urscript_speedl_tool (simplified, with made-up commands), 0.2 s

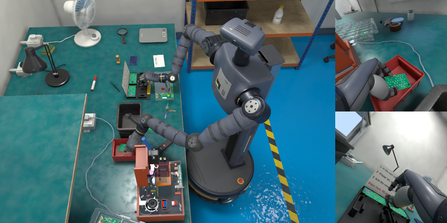R -190 1468 1301, -77 64 1, -64 -77 0, 3, tips 15 33 124, 16 60 125, 6 43 74, -10 40 66, -21 39 59. L -240 1484 832, -40 91 13, 29 0 96, 19, tips 15 -23 124, 15 -69 125, 7 -45 63, -11 -43 56, -22 -42 51. Base. Camera 1542, 0 81 59, 100 0 0

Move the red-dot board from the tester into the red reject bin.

right: speedl(in_tool([0.000, 0.000, 0.000, 0.00, 0.00, 0.00]), a=5)
right: rq_move(246)
right: set_thumb([0.000, 0.000, 0.000])
right: set_index([0.000, 0.000, 0.000])
right: set_middle([0.000, 0.000, 0.000])
right: set_ring([0.000, 0.000, 0.000])
right: set_little([0.000, 0.000, 0.000])
left: speedl(in_tool([-0.036, 0.001, 0.072, 0.01, 0.01, 0.00]), a=5)
left: rq_move(246)
left: set_thumb([0.005, -0.025, -0.005])
left: set_index([0.005, 0.025, -0.010])
left: set_middle([0.000, 0.000, 0.000])
left: set_ring([0.000, 0.000, 0.000])
left: set_little([0.000, 0.000, 0.000])
set_base([0.000, 0.000, 0.00])
